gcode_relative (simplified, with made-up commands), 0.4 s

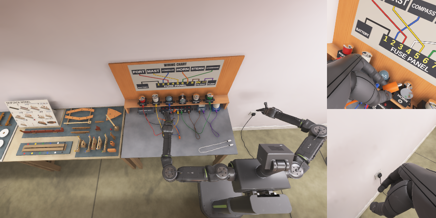R 613 -270 181, 43 47 -77, 34 -88 -34, 12, tips 12 22 105, 13 57 105, 6 37 62, -8 33 55, -18 33 50. L 550 477 338, 65 -63 -44, -69 -72 1, 3, tips 12 -26 105, 14 -46 105, 5 -38 52, -8 -36 47, -18 -36 43. Base. Camera -113 491 1538, 50 5 -87, -2 -100 -6

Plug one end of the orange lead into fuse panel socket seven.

T1 G91 G1 X0.0 Y0.0 Z0.0 A0.0 B0.0 C0.0 S11.8
T2 G91 G1 X19.7 Y-43.2 Z-92.8 A6.4 B8.3 C11.7 S0.0
